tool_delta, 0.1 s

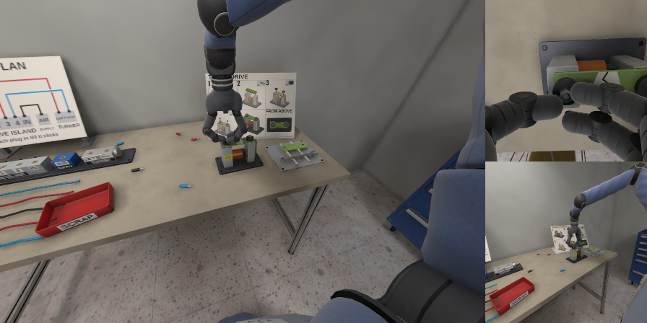R -57 313 486, 0 100 0, 98 0 20, 2, tips 0 -15 159, 15 13 161, -15 7 158. Base. Head -14 40. Camera 433, 0 64 76, 100 0 0

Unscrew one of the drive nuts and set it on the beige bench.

R501504500500500451498t500505497i500494497m500500500 B500500500
